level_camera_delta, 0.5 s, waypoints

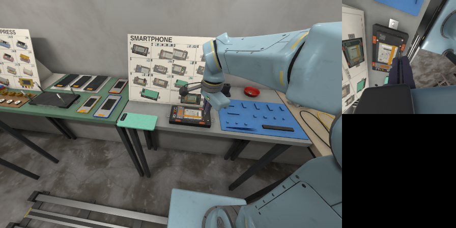R 132 328 353, 2 100 1, 36 0 -93, 7. Base. Head 8 46. Camera 426, 0 72 70, 100 0 0

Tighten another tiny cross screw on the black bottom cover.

R503505500500616501494 B500500500
